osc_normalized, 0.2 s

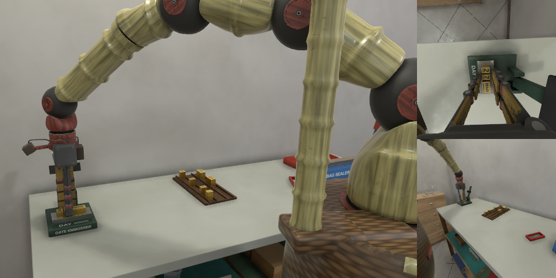R 430 654 857, -1 -1 -100, 95 33 -2, 28. Camera -480 420 1281, 96 -15 -25, -14 -99 3

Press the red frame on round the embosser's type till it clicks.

[0.001, -0.010, 0.105, -0.004, 0.003, -0.001, 0.21]
